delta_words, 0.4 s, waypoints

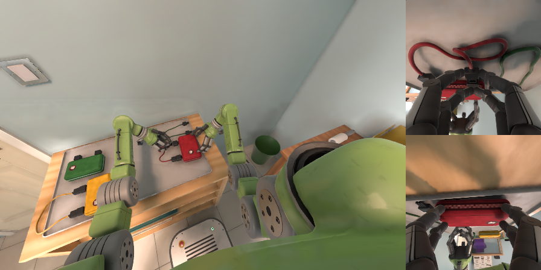R -28 644 449, -61 77 -19, 30 0 -95, 104, tips 18 -60 147, 18 60 147, -18 59 146, -18 -59 146. L -208 654 450, 59 80 15, -25 0 97, 22, tips 19 15 147, 18 -23 147, -18 -5 144, -18 7 144. Base. Head -22 52. Camera 699, 0 79 62, 100 0 0

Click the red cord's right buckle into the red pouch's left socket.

R right 0 open 1t500500500i500500500m500500500r500500500 L right 14 down 1 away 4 close 15t500486494i500522492m500509496r500491496 B500500500
